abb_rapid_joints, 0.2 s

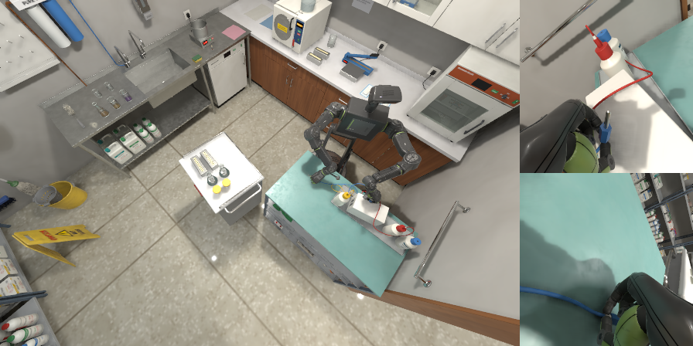R joints 98 22 -125 94 -112 78 -91, 497 -177 1, -30 -29 -91, 92 -33 -20, 0, tips 16 35 106, 19 51 109, 7 45 62, -10 43 56, -22 42 51. L joints 104 22 -113 75 77 -100 132, 580 224 137, 4 0 -100, -15 -99 -1, 0, tips 16 -38 105, 19 -53 108, 7 -45 63, -10 -43 56, -22 -41 51. Torso joints 432. Base. Camera 1235 -370 1513, -38 -14 -91, -37 93 1
T_ROB_R: MoveAbsJ [97.7,21.9,-124.7,93.6,-111.7,77.8,-91.3], vmax, fine, tool0;
T_ROB_R: g_MoveTo 0.0;
T_ROB_R: Set_thumb [16.0,35.4,105.8];
T_ROB_R: Set_index [19.0,51.4,108.6];
T_ROB_R: Set_middle [6.8,45.5,62.4];
T_ROB_R: Set_ring [-9.7,42.8,56.3];
T_ROB_R: Set_little [-22.0,42.2,50.8];
T_ROB_L: MoveAbsJ [103.8,22.4,-113.2,75.4,77.4,-99.7,131.6], vmax, fine, tool0;
T_ROB_L: g_MoveTo 0.0;
T_ROB_L: Set_thumb [15.8,-38.1,105.1];
T_ROB_L: Set_index [18.9,-53.0,107.9];
T_ROB_L: Set_middle [6.8,-45.1,62.6];
T_ROB_L: Set_ring [-10.5,-42.8,55.7];
T_ROB_L: Set_little [-21.9,-41.5,50.7];
Set_torso [432.5];
Set_base [0.0,0.0,0.0];

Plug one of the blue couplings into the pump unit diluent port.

T_ROB_R: MoveAbsJ [97.8,22.0,-124.7,93.6,-111.5,77.9,-91.5], vmax, fine, tool0;
T_ROB_R: Set_thumb [17.9,40.5,103.7];
T_ROB_R: Set_index [20.0,46.4,104.6];
T_ROB_R: Set_ring [-10.2,42.3,56.5];
T_ROB_R: Set_little [-21.7,42.2,50.7];
T_ROB_L: MoveAbsJ [105.3,24.8,-115.1,82.1,73.1,-94.7,140.6], vmax, fine, tool0;
T_ROB_L: Set_thumb [19.0,-50.9,98.5];
T_ROB_L: Set_index [22.1,-39.2,99.3];
T_ROB_L: Set_middle [6.8,-45.3,63.3];
T_ROB_L: Set_ring [-10.7,-43.0,55.3];
T_ROB_L: Set_little [-21.2,-41.5,51.5];
Set_torso [431.1];
Set_base [0.1,-0.1,0.0];
